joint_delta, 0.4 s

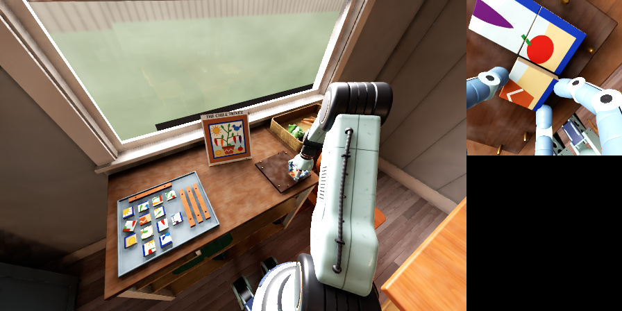R joints 46 38 100 9 37 125, 324 -372 40, -3 0 -100, -100 -3 3, 42, tips 0 -47 147, 17 10 148, -18 10 148. Torso joints 248. Base. Camera 45 172 717, 61 -33 -72, -48 -88 0

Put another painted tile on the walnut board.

R501510496502493496485t500504499i500497499m500497499
